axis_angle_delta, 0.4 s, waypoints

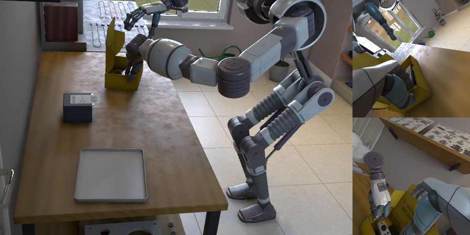R 699 -110 1003, 43 13 -89, 85 28 45, 107, tips 21 -6 153, 30 121 154, 5 122 154. L 750 4 828, 22 -19 -96, 20 97 -15, 6, tips 21 -42 153, 30 -67 154, 6 -70 155. Base. Camera 1027 1817 1633, -24 -85 -48, -97 22 9

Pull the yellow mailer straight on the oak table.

right position: 0.0 -0.1 -0.1; rotation: -0.69 0.22 -0.69 0.1; gripper: 10.8; thumb: 0.0 0.0 0.0; index: 0.0 0.1 0.0; middle: 0.0 0.0 0.0
left position: -3.8 2.3 0.0; rotation: -0.04 0.00 1.00 12.3; gripper: 0.0; thumb: 0.1 -0.9 -0.2; index: 0.0 0.6 -0.2; middle: 0.0 0.4 -0.2
base: 0.0 0.0 0.0
